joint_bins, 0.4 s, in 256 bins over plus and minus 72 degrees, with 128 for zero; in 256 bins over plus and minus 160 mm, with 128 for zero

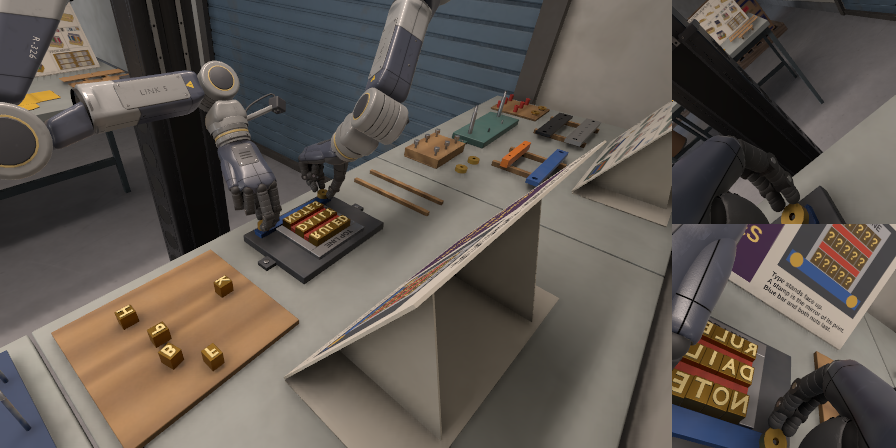R joints 56 33 -138 114 -20 -96 100, 311 -79 898, 8 -1 -100, 96 -26 8, 18, tips 16 31 124, 24 63 125, 7 65 126, -10 43 56, -22 42 51. L joints 9 79 -127 72 -53 77 46, 317 75 897, -9 1 -100, 99 -7 -9, 18, tips 16 -31 124, 24 -63 125, 7 -66 125, -10 -43 56, -22 -42 51. Torso joints 707. Base. Camera 771 -429 1305, -52 62 -59, 75 66 5

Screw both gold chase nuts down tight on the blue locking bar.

123 180 116 137 138 201 110 78 128 124 128 128 133 128 128 131 128 128 127 131 128 127 130 162 129 125 149 139 87 169 76 127 133 128 128 124 128 128 125 128 128 129 131 128 130 130 128 128 128 128
